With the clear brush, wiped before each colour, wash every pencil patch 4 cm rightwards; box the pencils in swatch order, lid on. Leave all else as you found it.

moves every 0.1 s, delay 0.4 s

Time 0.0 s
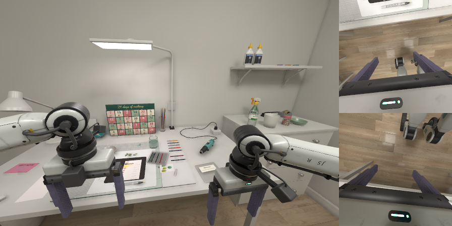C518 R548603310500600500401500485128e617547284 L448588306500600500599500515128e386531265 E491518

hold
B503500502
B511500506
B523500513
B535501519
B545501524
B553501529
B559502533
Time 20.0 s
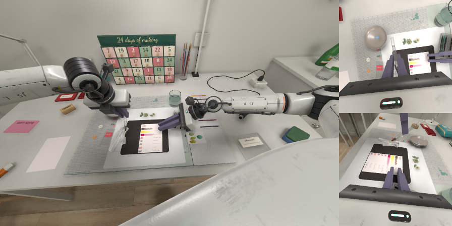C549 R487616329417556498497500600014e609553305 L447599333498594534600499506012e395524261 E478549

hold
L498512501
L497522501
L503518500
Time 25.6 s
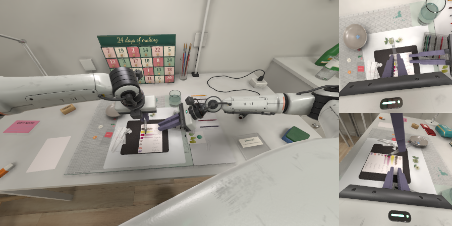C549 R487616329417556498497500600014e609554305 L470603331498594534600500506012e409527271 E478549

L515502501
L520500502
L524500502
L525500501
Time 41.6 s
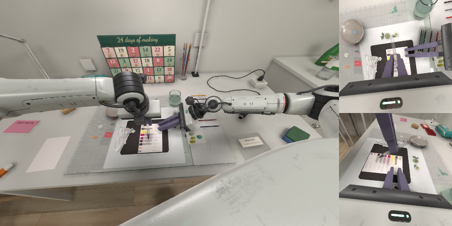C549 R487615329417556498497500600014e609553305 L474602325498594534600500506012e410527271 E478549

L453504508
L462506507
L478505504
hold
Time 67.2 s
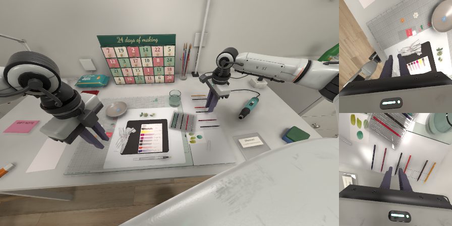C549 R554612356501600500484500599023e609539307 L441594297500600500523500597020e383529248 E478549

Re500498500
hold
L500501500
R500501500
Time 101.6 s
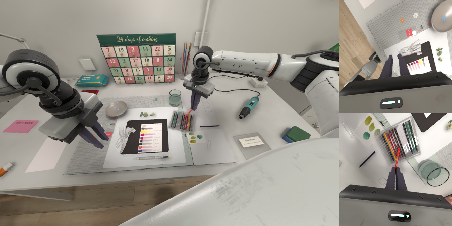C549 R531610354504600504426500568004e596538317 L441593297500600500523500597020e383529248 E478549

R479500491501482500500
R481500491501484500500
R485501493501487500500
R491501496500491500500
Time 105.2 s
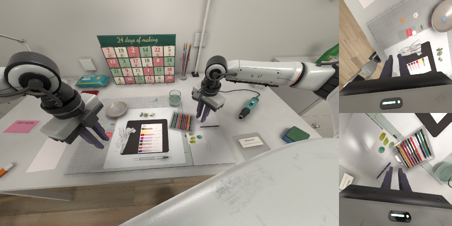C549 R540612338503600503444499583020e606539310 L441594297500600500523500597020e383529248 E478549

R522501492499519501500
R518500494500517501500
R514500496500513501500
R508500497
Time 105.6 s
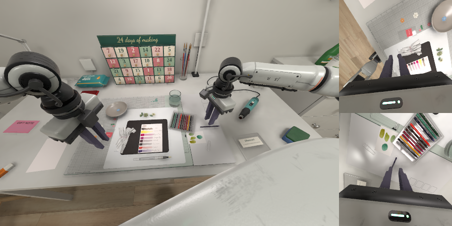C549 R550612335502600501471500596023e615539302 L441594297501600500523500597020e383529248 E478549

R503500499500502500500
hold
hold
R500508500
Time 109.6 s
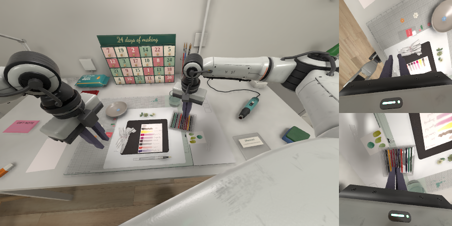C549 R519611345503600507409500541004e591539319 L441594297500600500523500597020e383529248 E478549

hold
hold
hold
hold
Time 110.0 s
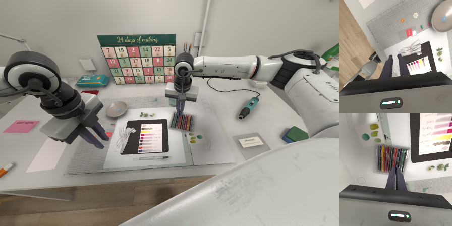C549 R512611347502600509403500522004e584540322 L441594297500600500523500597020e383529248 E478549

hold
hold
R500506499
R499511499
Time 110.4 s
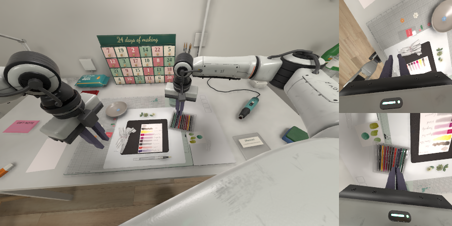C549 R512611347502600509402500522004e584540322 L441594297500600500523500597020e383529248 E478549

R499512499
R500510500500499500510
R501507500500499500508
hold
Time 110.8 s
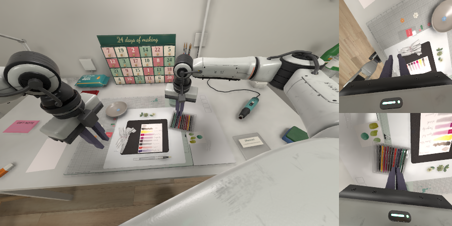C549 R512613347502600509402500522004e584540322 L441594297500600500523500597020e383529248 E478549

hold
R500500500
R501493499500501500500
R503487498499502500510e504492499
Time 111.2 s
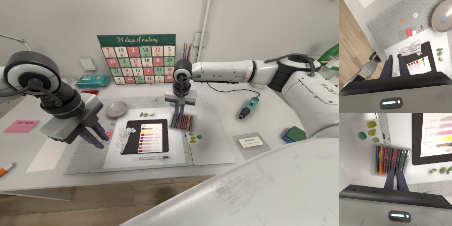C549 R512616347502600509402500521015e584542322 L441594297500600500523500597020e383529248 E478549

R513487493499506500500e512490496
R526491487499511500524
R538496482499515500500
R544499478499518500515
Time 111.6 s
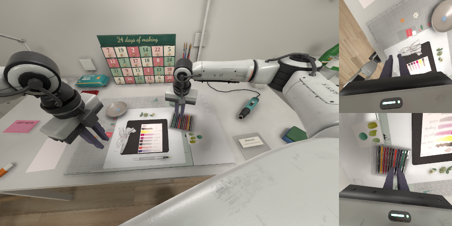C549 R513615346502600509403500522012e584541322 L441594297500600500523500597020e383529248 E478549

R546501476498519500500
R547501476498520501514
R547501476498520501500
R547501476498520500515
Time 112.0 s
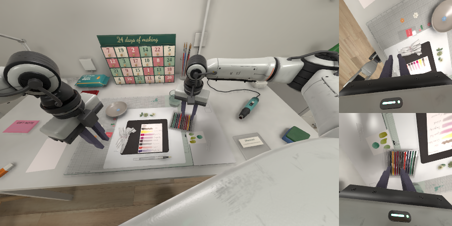C549 R525611340503600507408500539046e594538318 L441594297501600500523500597020e383529248 E478549

R546502476498519500500
R546502476499519501514
R547501476499519501500
R547501477498520501515
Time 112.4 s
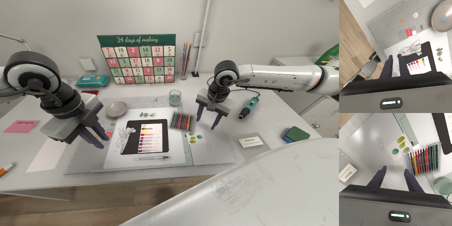C549 R546612330503600504424499565076e612538304 L441594297501600500523500597020e383529248 E478549

R546501477498520500500
R546501476499519500513e516493441
R545501477499518501500e511496440
R541501479499517501505
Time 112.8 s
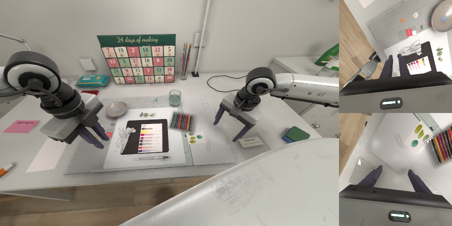C549 R566612319502600502446499584105e627536283 L441594297501600500523500597020e383529248 E478549

R531501485499514500500
R520500490499509500500
R510500495
hold
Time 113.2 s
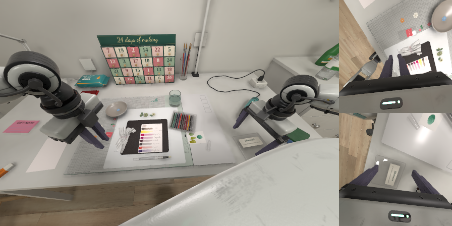C549 R586613309500600500472500596128e635534257 L441594297501600500523500597020e383529248 E478549

hold
hold
hold
hold
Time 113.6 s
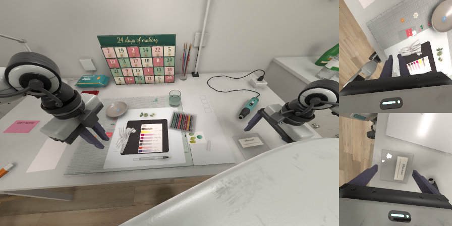C549 R593613306500600500483500599128e635532245 L441594297500600500523500597020e383529248 E478549

hold
R500505501
R500510501501500500500
R501513501
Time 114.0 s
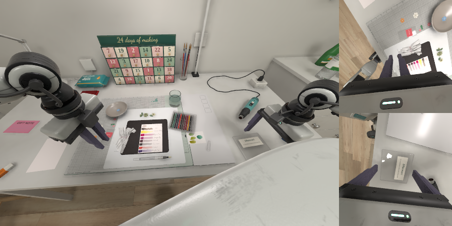C549 R593613306500600499483501598128e635532245 L441594297500600500523500597020e383529248 E478549

R501513500
R500511500
R500508501
R500505500
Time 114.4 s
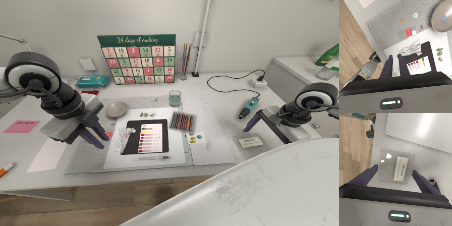C549 R593616306500600500483500598128e635532246 L441594297500600500523500597020e383529248 E478549

hold
hold
R500499500500500500491
hold
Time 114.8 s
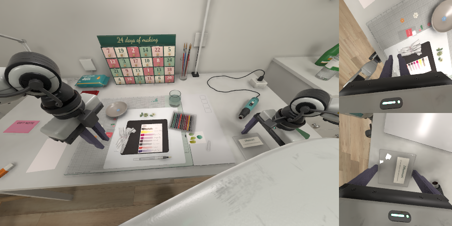C549 R593620306500600500483500599128e635531247 L441594297500600500523500597020e383529248 E478549

R500500500
hold
hold
hold
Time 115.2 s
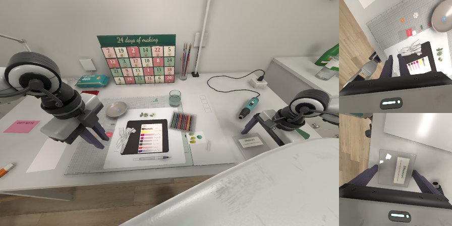C549 R593620306500600500483500599128e635531247 L441594297500600500523500597020e383529248 E478549

R500499500
R500493500
R499486501500501500500e500504496
R493479503
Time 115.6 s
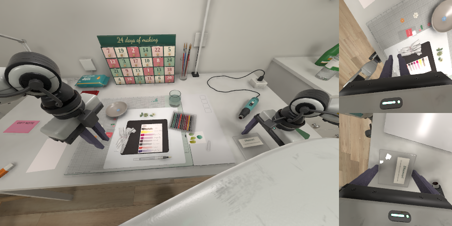C549 R593620306500600500483500598123e635531247 L441594297500600500523500597020e383529248 E478549

R485475507500502500500
R472482512500505500500
R461492517500506500500
R455499520500507500500
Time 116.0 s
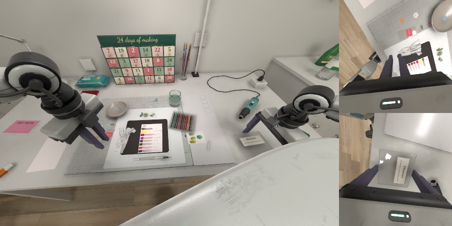C549 R593616306500600500484500599123e635532246 L441594297500600500523500597020e383529248 E478549

R454502521500507500500
R454503521500507500500
R453503521500508501500
R453503521501508501500
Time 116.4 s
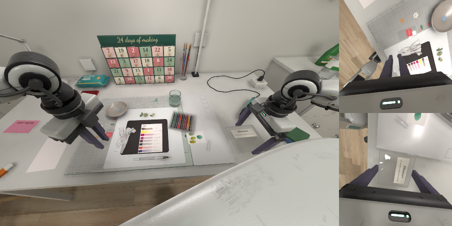C549 R580610312500600500491500600123e635533258 L441594297500600500523500597020e383529248 E478549

R454502521501507501500
R454502521500507500500e467503546
R453502520500507500500
R453502521501507500500
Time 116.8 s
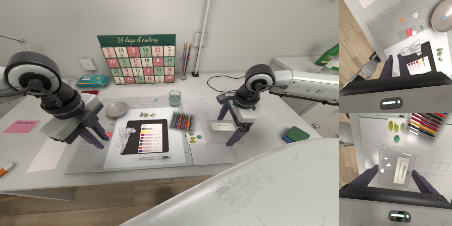C549 R559611321501600500502500600123e627536284 L441594297500600500523500597020e383529248 E478549

R454503520501507501500
R456503520501507501500
R460502518501507501500
R470501513501505501500
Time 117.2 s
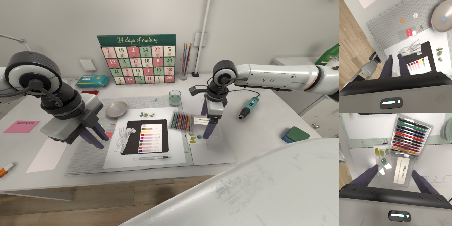C549 R539612330501600500513500599123e612538305 L441594297500600500523500597020e383529248 E478549

R482501508500503501500
R492500504
hold
hold
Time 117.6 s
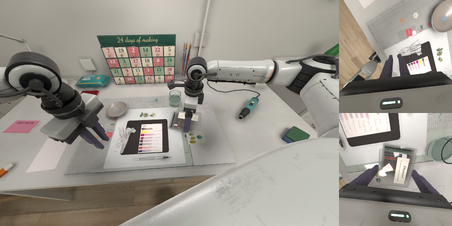C549 R521613338501600500524500597123e594541318 L441594297500600500523500597020e383529248 E478549

hold
R500500500
hold
hold
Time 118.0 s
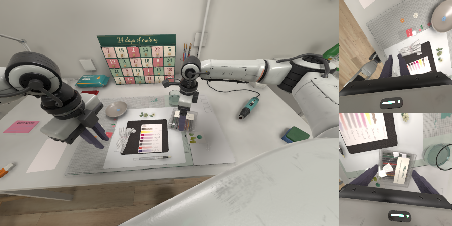C549 R517613340500600500525500597123e590541320 L441594297500600500523500597020e383529248 E478549

R499502499502499497500
R498504498504499495500
R498505498
R500506500501500499500
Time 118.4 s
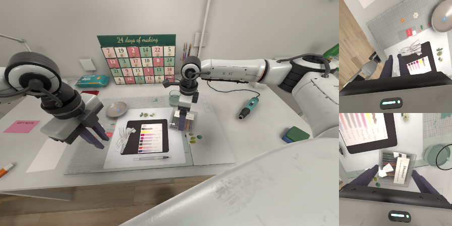C549 R517613340500600500525500597123e590541320 L441594297500600500523500597020e383529248 E478549

R502504501
R502501502
R503500502
R503500502
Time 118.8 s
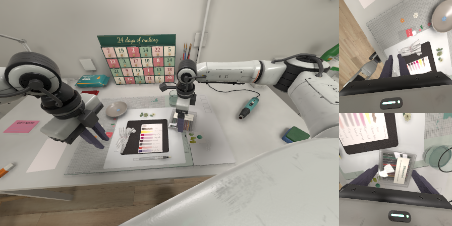C549 R517615339504600504524495597123e587541321 L441594297500600500523500597020e383529248 E478549

R502502501499500501500
R501504501499500503500
R501505501498500504500
R501504500498500503510
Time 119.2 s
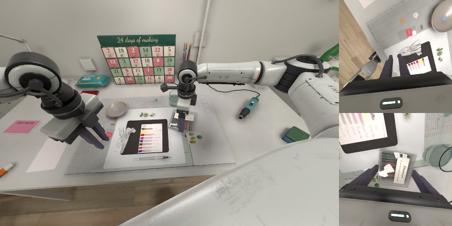C549 R518616340504600504524495597123e588542321 L441594297500600500523500597020e383529248 E478549

R500503500499500502500
Re501496500
hold
hold
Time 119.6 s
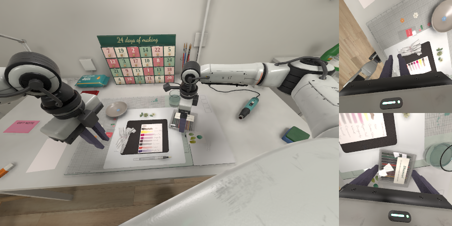C549 R518617340500600501524499597123e590543320 L441594297500600500523500597020e383529248 E478549

hold
R500499500
R500497500
R500495500500500499500
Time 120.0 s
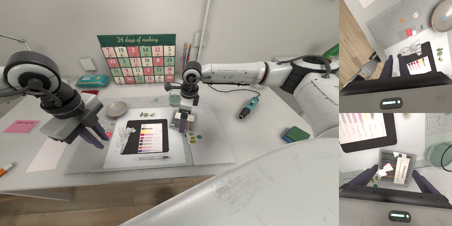C549 R518617340499600501524500597128e591541319 L441594297500600500523500597020e383529248 E478549

R500493500
R500494500
hold
R500499500
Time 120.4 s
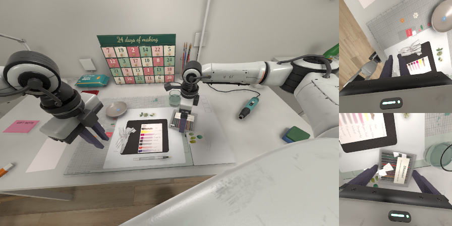C549 R518617340499600501524499597128e591541319 L441594297500600500523500597020e383529248 E478549

R500500500499500500476
hold
hold
hold
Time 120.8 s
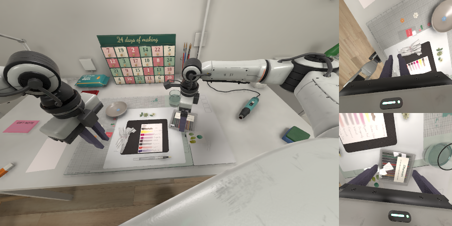C549 R518615340500600501524499597128e590540320 L441594297500600500523500597020e383529248 E478549

hold
hold
hold
R500502500
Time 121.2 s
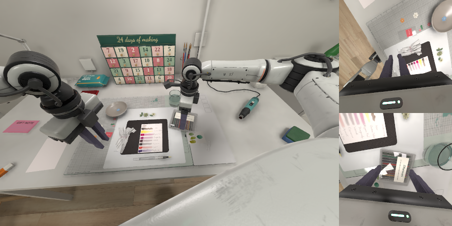C549 R518615340500600500524500597104e590540320 L441594297500600500523500597020e383529248 E478549

R500505500
hold
hold
hold
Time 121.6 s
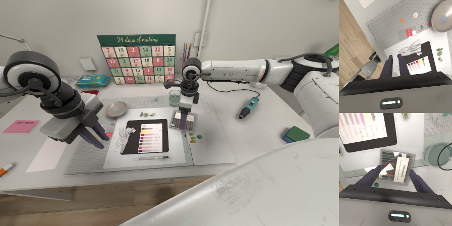C549 R518615340500600500524500597104e590540320 L441594297500600500523500597020e383529248 E478549

hold
hold
hold
hold
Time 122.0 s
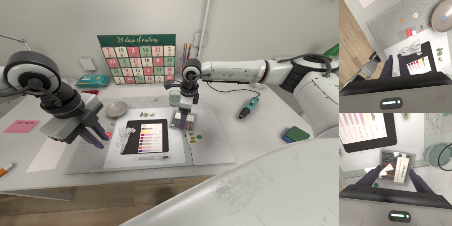C549 R518615340500600500524500597104e590541320 L441594297500600500523500597020e383529248 E478549

R500505500
R500508500
R500511500
R501513500500500499500
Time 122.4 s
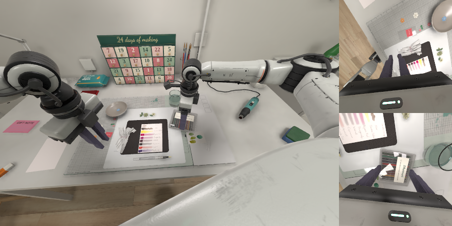C549 R518615340500600500524500597104e590541320 L441594297500600500523500597020e383529248 E478549

R501516499
R501517500
R500517500
hold
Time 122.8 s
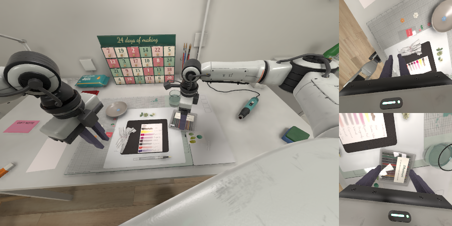C549 R518616341500600500524500597104e590541320 L441594297500600500523500597020e383529249 E478549

R500512500
R501508500
R500503500
R500499500500500500524
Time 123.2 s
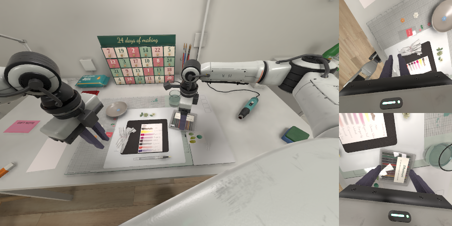C549 R518616341500600500524500597104e590541321 L441594297500600500523500597020e383529249 E478549

R500498500
R500498500
hold
hold
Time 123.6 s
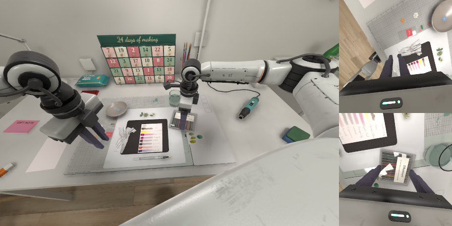C549 R518615340500600500524500597104e590541320 L441594297500600500523500597020e383529248 E478549

hold
hold
R500503500
R500505500
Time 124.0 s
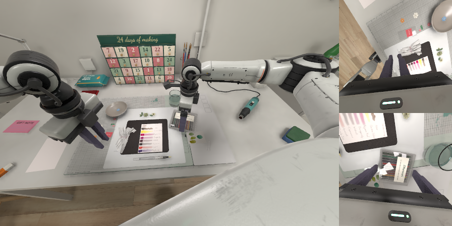C549 R518615340500600500524500597128e590541320 L441594297500600500523500597020e383529248 E478549

R500506500
R500505500
R500504500
hold
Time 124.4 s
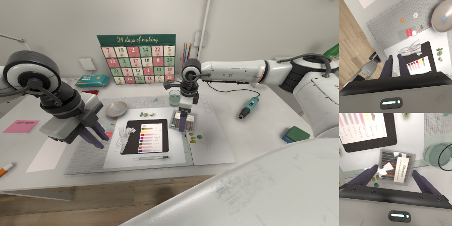C549 R518616340500600500524500597128e590541320 L441594297500600500523500597020e383529248 E478549

R500500500
R500500500500500500491
hold
R500500500
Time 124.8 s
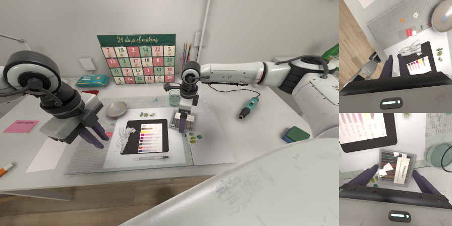C549 R518618340500600500524500597128e590542320 L441594297500600500523500597020e383529248 E478549

hold
hold
R500499500
R500497500
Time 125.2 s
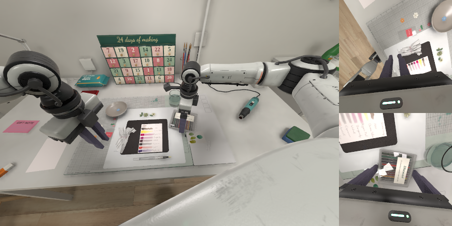C549 R518618340500600500524500597124e590542320 L441594297500600500523500597020e383529248 E478549

R500496500
R500497500
R500498500
hold
